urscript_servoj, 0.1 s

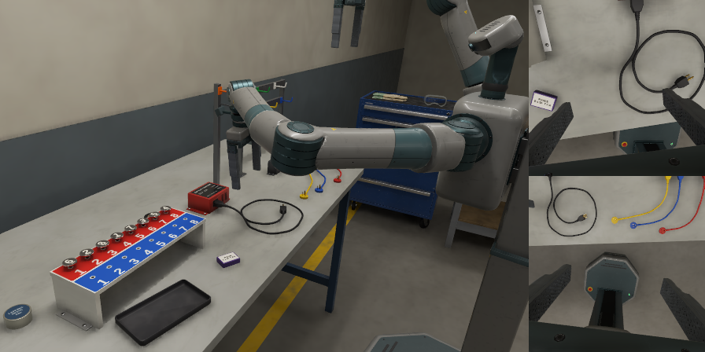R joints 152 0 -125 61 -23 101 -133, 522 19 590, 0 0 -100, 0 -100 0, 128. L joints 93 60 -83 94 99 -97 47, 602 411 201, -2 -12 -99, 22 -97 11, 128. Torso joints 721. Camera -126 1297 662, 56 -74 -37, -79 -61 5
servoj([2.6586, -0.0016, -2.1852, 1.0682, -0.3969, 1.7615, -2.3232]) # right
rq_move(0) # right
servoj([1.6282, 1.0535, -1.4495, 1.6360, 1.7198, -1.6900, 0.8284]) # left
rq_move(0) # left
set_torso([0.721])

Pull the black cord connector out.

servoj([2.6586, -0.0033, -2.1847, 1.0625, -0.3962, 1.7659, -2.3242]) # right
servoj([1.6923, 1.0075, -1.5279, 1.6378, 1.6790, -1.6927, 0.8361]) # left
set_torso([0.719])
